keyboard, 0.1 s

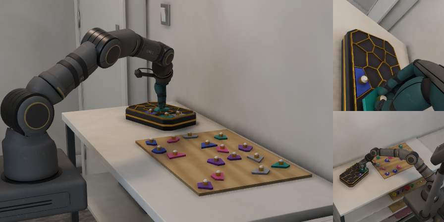R -22 436 1831, 0 100 0, 7 0 100, 6, tips 12 28 105, 18 47 106, 4 46 106. Base. Camera 513, 0 24 97, 100 1 0

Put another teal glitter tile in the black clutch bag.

> f4 x6
